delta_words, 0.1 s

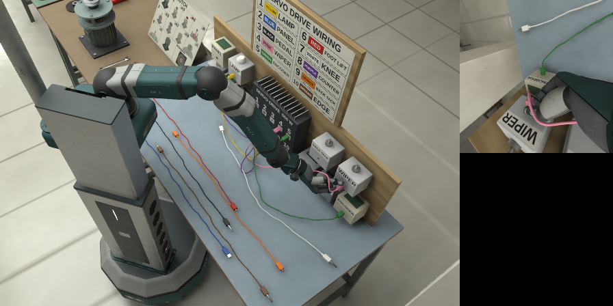R 374 1173 732, 97 -16 -16, 14 98 -16, 3, tips 21 33 125, 16 57 126, 6 45 62. Base. Camera 2158, 0 80 59, 100 0 0

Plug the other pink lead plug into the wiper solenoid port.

R right 11 up 2 away 6 tipaway 0 close 3t498532486i506470485m500500500
